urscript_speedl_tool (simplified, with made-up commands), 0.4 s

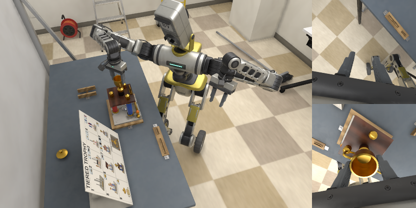R -237 842 978, 0 100 0, -86 0 51, 57. L 256 813 766, -19 95 -22, -75 0 66, 42. Base. Camera 1106, -3 73 68, 100 4 0

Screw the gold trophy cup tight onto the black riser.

right: speedl(in_tool([0.000, 0.001, 0.000, 0.00, 0.00, 0.42]), a=5)
right: rq_move(146)
left: speedl(in_tool([0.000, 0.000, 0.000, 0.00, 0.00, 0.00]), a=5)
left: rq_move(158)
set_base([0.000, 0.000, 0.000])
